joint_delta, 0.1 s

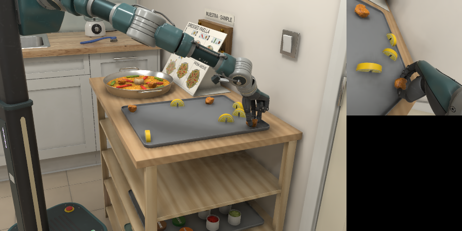R joints 44 71 -70 36 138 -40 -79, 471 -688 27, 3 -17 -98, 98 20 -1, 28, tips 15 24 124, 24 66 125, 7 67 126, -10 42 58, -22 41 53. Torso joints 803. Base. Camera -540 -1327 519, 64 66 -38, 72 -69 1

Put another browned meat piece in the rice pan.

R507513496518490500515485t501508498i499497499m500497499r500500500l501499501
